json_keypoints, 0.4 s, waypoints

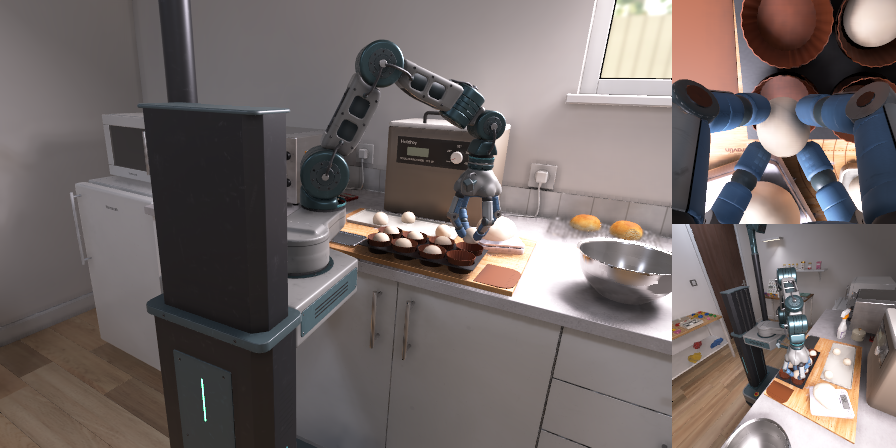R 425 -291 945, 0 0 -100, 75 66 0, 36, tips 0 -27 157, 25 0 157, 0 28 157, -28 0 157. Base. Camera -632 -446 1281, 85 43 -31, 46 -89 2
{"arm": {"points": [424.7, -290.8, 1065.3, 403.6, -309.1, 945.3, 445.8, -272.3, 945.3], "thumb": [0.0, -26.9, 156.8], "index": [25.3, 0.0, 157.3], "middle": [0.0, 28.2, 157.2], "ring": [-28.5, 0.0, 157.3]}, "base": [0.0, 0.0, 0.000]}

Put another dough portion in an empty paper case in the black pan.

{"arm": {"points": [424.8, -290.7, 1058.1, 409.1, -304.2, 938.1, 440.3, -277.1, 938.1], "thumb": [0.0, -25.0, 156.1], "index": [21.0, 0.0, 155.8], "middle": [0.0, 24.2, 155.7], "ring": [-24.6, 0.0, 155.5]}, "base": [-0.1, 0.0, 0.000]}
